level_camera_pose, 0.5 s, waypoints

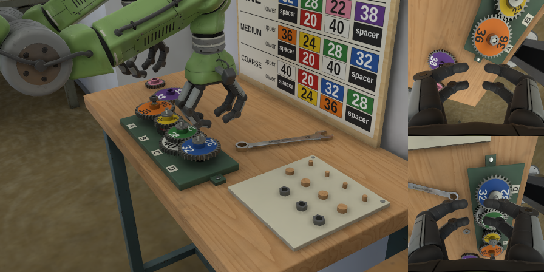R -8 385 781, -1 100 1, -91 0 -43, 25, tips 18 -20 130, 18 20 131, -18 20 130, -18 -20 131. L -168 357 1010, 0 100 1, -61 0 -79, 25, tips 18 21 130, 18 -20 130, -18 -20 130, -18 20 130. Base. Camera 466, -3 47 88, 100 7 0
R498596445499600501409500457025t500500500i500500500m500500500r500500500 L458589503500600501439500421025t500500500i500500500m500500500r500500500 B500500500

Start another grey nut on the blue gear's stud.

R520602416500600500440500420025m500499500 L460593490500600500437501422024t500499500
